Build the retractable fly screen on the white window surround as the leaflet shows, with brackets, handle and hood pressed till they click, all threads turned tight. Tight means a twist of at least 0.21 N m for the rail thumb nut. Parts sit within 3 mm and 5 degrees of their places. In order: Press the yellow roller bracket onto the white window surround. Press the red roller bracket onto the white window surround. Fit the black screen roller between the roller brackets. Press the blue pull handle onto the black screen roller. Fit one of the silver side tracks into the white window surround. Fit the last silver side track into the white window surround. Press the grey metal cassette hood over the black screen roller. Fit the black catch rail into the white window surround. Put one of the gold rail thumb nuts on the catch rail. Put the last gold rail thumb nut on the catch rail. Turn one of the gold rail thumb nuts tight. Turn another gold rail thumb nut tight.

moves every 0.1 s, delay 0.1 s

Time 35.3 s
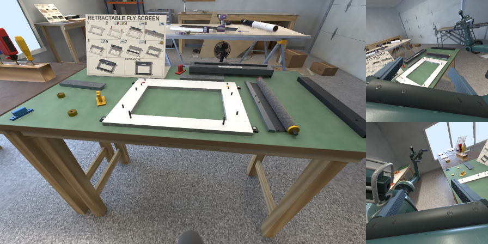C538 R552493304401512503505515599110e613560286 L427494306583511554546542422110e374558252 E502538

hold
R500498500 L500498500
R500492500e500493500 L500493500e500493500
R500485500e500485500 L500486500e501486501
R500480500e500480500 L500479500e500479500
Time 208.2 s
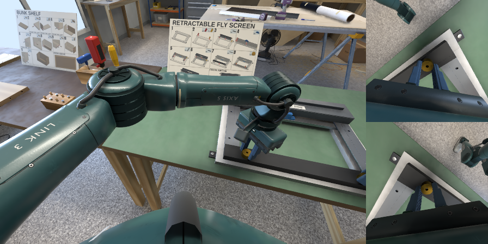C545 R625599297500600502418501442025e639533224 L553601315501600501459500591025e477541304 E500545

hold
R501500500500500500511 L500500499500500500511
hold
L500500500
hold
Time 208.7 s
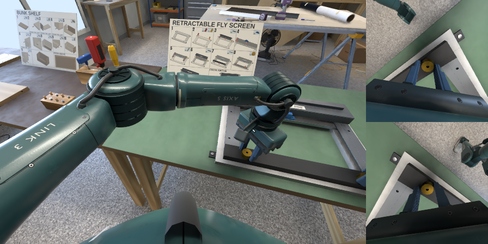C545 R625599297500600502418501442036e639533224 L553601314501600501459500591036e477541304 E500545

R500500500500497500500 L500500500500496500500
R500500500500482500500 L500500499499478500500
R500500500500466500500 L500500497499459500500
R500500500501458500500 L500500498499450500500
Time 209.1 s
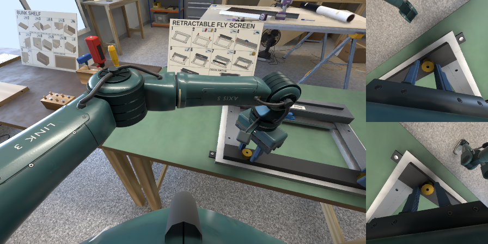C545 R625599297499600502431501428036e639533224 L553601314501600500439501579036e477541304 E500545

R500500500501457499500 L500500500500449500500
R500500499500458499500 L500500500500449501500
R499500499500458500500 L500500500499449500500
R500500500501458500500 L500500500499449500500
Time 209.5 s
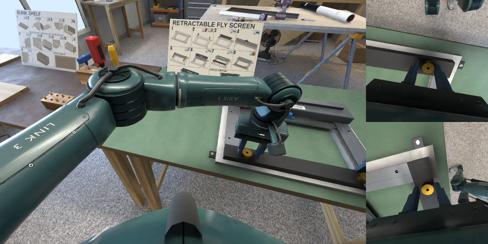C545 R625599297500600501489501401036e639532224 L553601314501600500401501512036e477540304 E500545

R500500501501458500500 L500500500499450500500
R500500500501457499500e500503501 L500500500500449500500
R500500500500457499500 L500500500500449500500
R500500500500457500500 L500500500500449500500
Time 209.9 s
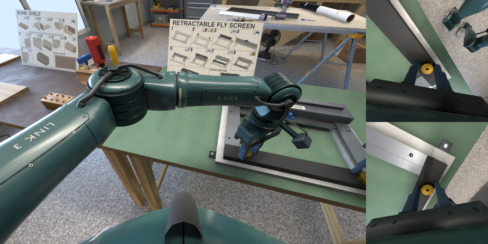C545 R625599297500600502552502415036e639533224 L553601314501600500421501439036e477540304 E500545

R500500500501458500500 L500500500499449500500
R500500500501458500500 L500500499499449500500e500503500
R500500500501458500500e500502500 L500500500500449500500
R500500500500458500500 L500500500500449500500
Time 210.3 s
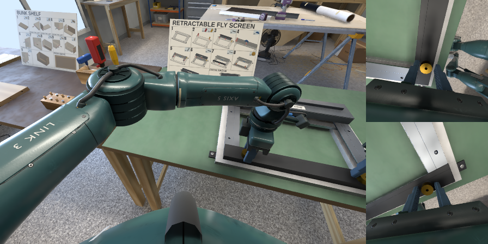C545 R625600297499600502593501464036e639533224 L553601314501600500487500401036e477541304 E500545

R500500500501458499500 L500500500499449500500
R500500500501457499500 L500500500499449500500
R500500500500457500500 L500500500500449500500
R500500500500458500500 L500500500500449501500
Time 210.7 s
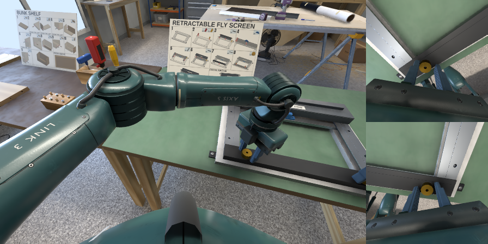C545 R625599297500600502598500521036e639533223 L553601314501600500553499415036e477541304 E500545

R500500500501458500500 L500500500499449500500
R500500500501458500500 L500500500499449500500
R500500500500458499500 L500500500500449500500
R500500500500458499500e500502501 L500500500500449500500
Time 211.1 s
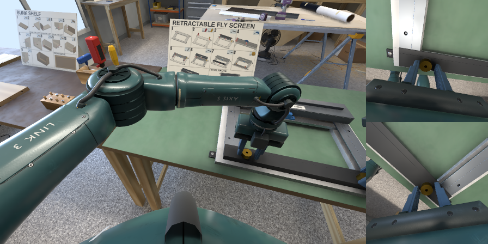C545 R625599297500600502559499581036e639532224 L553601314501600500599499488036e477540304 E500545

R500500500501460500500 L500500500499453500500
R500500500501475500500 L500499500499471500500
R500500500500492500500 L500499500500490500500
hold
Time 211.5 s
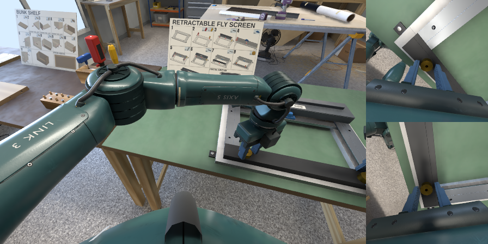C545 R625599297500600502517498599036e638532224 L553600314501600500591499542036e477539304 E500545

hold
R500500500500500500464 L500501500500500500464
hold
L500500500
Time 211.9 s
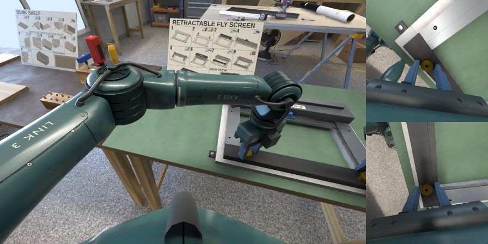C545 R625599297500600502516498599030e638532224 L553600314501600501591499542031e477540304 E500545

hold
R500500501500504500500 L501500500500504500500
R500500501500521500500 L501500500500523500500
R500500501500539500500 L501500500500543500500
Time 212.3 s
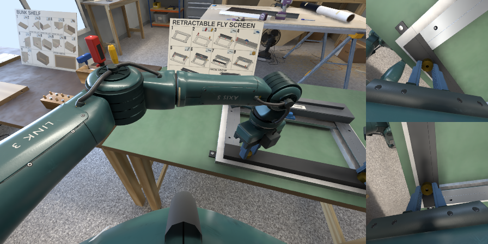C545 R625599297500600502523499597025e639532224 L552600314501600500593499536025e477540304 E500545

R500500501500547501500 L502500500500552500500
R500500501499548501500e501504500 L502500501501554500500
R500500501499548501500 L503500501501554499500
R500500501500549501500 L503500500501554499500
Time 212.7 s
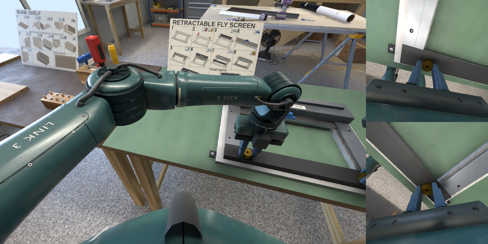C545 R625599297500600502580499560025e639533224 L552601314500600500592500460025e477540304 E500545

R500500501500549501500 L504500500501554499500
R500500501500548501500 L504500500500554499500
R500500501500547502500 L505500499500554498500
R500500501500548502500 L505500499500554498500
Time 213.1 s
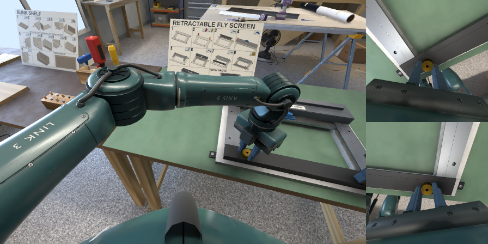C545 R625599297501600502599499489025e639533223 L552601314500600500534500406025e477540304 E500545

R500500501500548502500 L506500498500554498500
R500500501500548502500 L506500498500555498500
R500500501500548502500e500502501 L506500497500555498500
R500500501500547501500 L506500496500553498500
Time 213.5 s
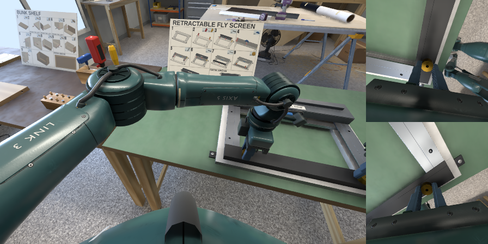C545 R625599297501600502573501432025e639532223 L552601315499600501465500406025e477540304 E500545

R500500501500541501500 L505500496500545498500
R500500501500534501500 L505500495499537498500
R500500501500532501500 L505500495499533498500
R500500501500532501500 L504500495499533499500
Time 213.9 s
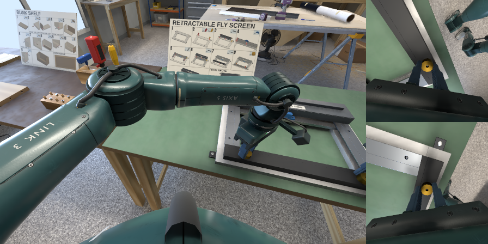C545 R625599297500600502513502401025e639532223 L552601315500600501411500454025e477540304 E500545

R500500501500531501500 L504500494499533499500
R500500501500531501500 L504500494499533499500
R500500501500532501500e500503501 L503500494499533499500
R500500501500533501500 L503500494499533499500
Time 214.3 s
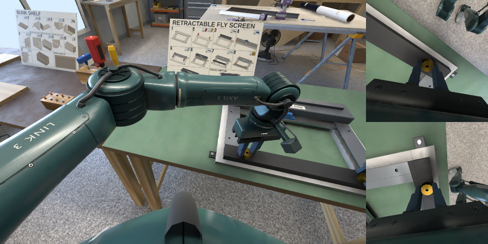C545 R625599297500600501467501406025e639532223 L552601315500600501400500500025e477540304 E500545

R500500501500534501500 L502500494499534499500
R501500501500532500500 L502500495499532500500
R501500500500520500500 L502500497499521500500
R501500500500508500500
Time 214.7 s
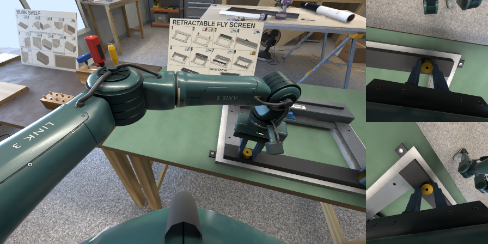C545 R625599297500600502430501429027e639532224 L552600314500600501409500542027e477540304 E500545

hold
hold
L500500500500500500500
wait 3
R501500500500501500519 L501500500500500500519
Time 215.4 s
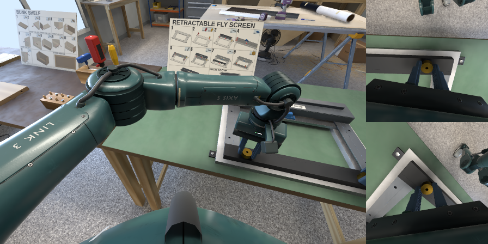C545 R625599297500600502428501431027e639532224 L552600314500600500410500544027e477540304 E500545

hold
hold
hold
R500499500 L499499500
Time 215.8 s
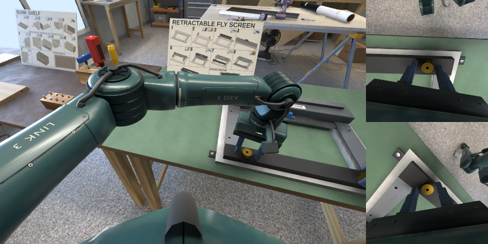C545 R625599297500600502427501432046e638532224 L552600314500600500410500544046e477540304 E500545

R500489499 L500488499500502499500
R499475497500500500519 L499475497500502499519
R494468486 L487468491
R488468472500500500536 L474468484500500500533
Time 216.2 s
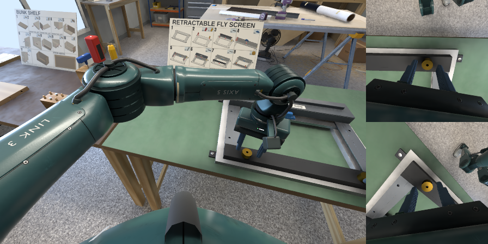C545 R624591296500600502427501432051e638530220 L551593313501600500411501546054e474535305 E500545

R485472465 L467472481
R485476463500500500525 L465477480499500500523
R488483470e489495470 L471483484
R491488479e492500480 L479488489
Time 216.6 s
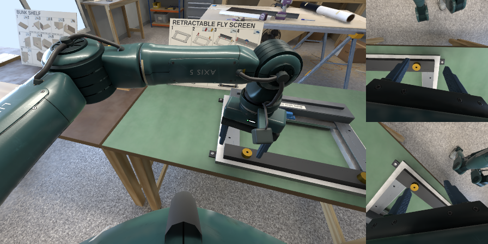C545 R618580281500600502427502432087e633525205 L537582305502600500411501546090e459529309 E500545

R495494489499499501500e495497490 L489494494500500501500
Re499499497
hold
hold
